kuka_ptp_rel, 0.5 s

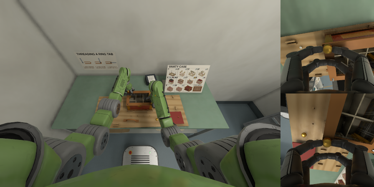R joints -13 7 16 86 123 138 124, 499 -120 132, 3 -7 -100, 97 26 1, 17, tips 19 -16 130, 18 17 130, -18 5 129, -18 -5 129. L joints -9 28 29 32 142 114 -128, 606 120 131, -6 1 -100, -15 -99 0, 18, tips 18 17 131, 18 -17 131, -18 -5 129, -18 5 129. Torso joints 843. Base. Head 0 56. Camera 105 0 877, 56 0 -83, 0 -100 0

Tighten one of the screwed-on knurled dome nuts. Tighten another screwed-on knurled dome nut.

R: PTP_REL {A1 0.05, A2 0.72, A3 -1.21, A4 0.60, A5 -1.95, A6 2.93, A7 15.37}
R: GRIP(1.7)
L: PTP_REL {A1 0.16, A2 -0.55, A3 1.90, A4 -1.90, A5 -0.18, A6 -1.23, A7 -16.92}
L: GRIP(3.4)
